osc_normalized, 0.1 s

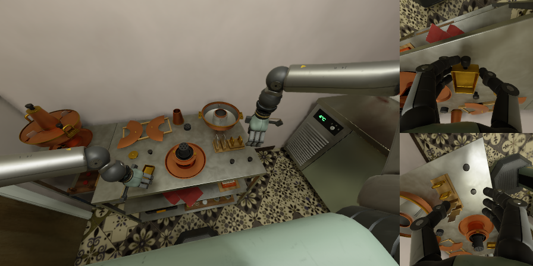R 507 -339 215, 0 1 -100, -96 28 0, 64, tips 0 -41 145, 23 40 147, 0 40 146, -23 39 146. L 442 231 60, 21 -8 -97, 34 94 0, 50, tips 0 32 144, 23 -19 144, 0 -35 147, -23 -35 147. Base. Head -10 48. Camera 132 -14 730, 65 -11 -75, -17 -99 0

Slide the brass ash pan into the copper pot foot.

[0.000, 0.000, 0.000, 0.000, 0.000, 0.000, -0.02, 0.000, 0.000, 0.000, 0.000, 0.000, 0.000, 0.000, 0.000, 0.000, 0.000, 0.000, 0.000, -0.001, 0.001, 0.016, 0.000, 0.000, 0.000, 0.44, 0.000, 0.000, 0.000, 0.000, 0.000, 0.000, 0.000, 0.000, 0.000, 0.000, 0.000, 0.000, 0.000, 0.000, 0.000, 0.000, 0.000]
